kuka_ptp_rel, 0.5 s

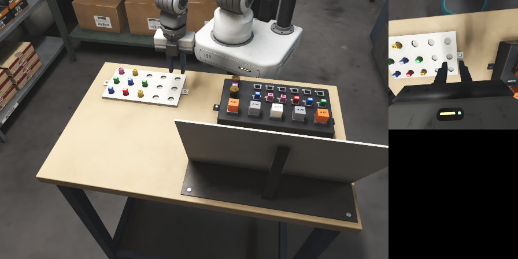R joints 4 7 136 1 37 -26, 399 -20 91, 0 1 -100, -38 93 0, 27. Torso joints 483. Base. Camera 1002 433 679, -54 -36 -76, -53 85 -2

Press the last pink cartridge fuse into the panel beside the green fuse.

PTP_REL {A1 17.11, A2 7.13, A3 -7.35, A4 0.13, A5 0.38, A6 -17.20}
